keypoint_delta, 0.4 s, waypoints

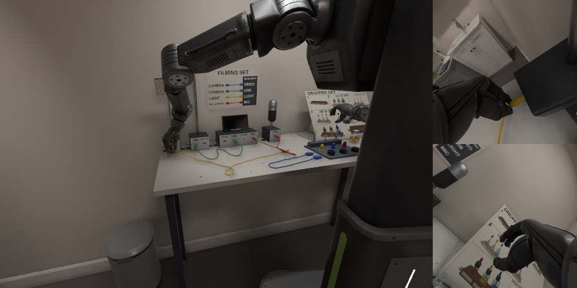R 586 198 893, 3 69 72, -13 -71 69, 30, tips 12 18 104, 20 61 105, 5 61 105, -8 33 56, -18 33 50. L -218 306 805, 16 98 7, 90 -17 41, 0, tips 11 -32 105, 20 -44 106, 4 -42 105, -8 -35 47, -18 -34 43. Base. Camera 1164, -1 33 94, 100 4 0

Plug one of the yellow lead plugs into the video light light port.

R500500500500500500500500501t500500500i500500500m500500500r500500500l500500500 L498499507500499501500499501t502486495i498509497m500506498r500499499l500499500 B500500500
